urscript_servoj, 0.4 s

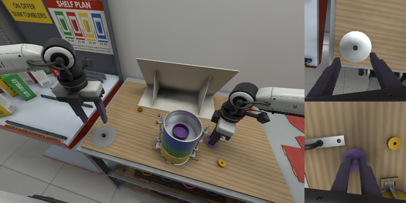R joints 97 36 -117 98 -87 67 -12, 464 -180 32, 0 0 -100, -95 30 0, 20. L joints 107 67 -107 119 -85 86 64, 387 299 140, 0 0 -100, 21 -98 0, 66. Torso joints 359. Base. Head 13 45. Camera 149 18 530, 69 15 -71, 22 -98 0
servoj([1.6979, 0.6324, -2.0395, 1.7180, -1.5224, 1.1672, -0.2128]) # right
rq_move(216) # right
servoj([1.8678, 1.1707, -1.8627, 2.0848, -1.4796, 1.5014, 1.1102]) # left
rq_move(123) # left
set_torso([0.359])
set_base([0.000, 0.000, 0.0000])
set_head([0.2197, 0.7850])

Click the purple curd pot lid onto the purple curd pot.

servoj([1.7132, 0.6382, -2.0313, 1.7267, -1.5111, 1.1832, -0.2141]) # right
rq_move(255) # right
set_base([0.000, 0.000, -0.0004])
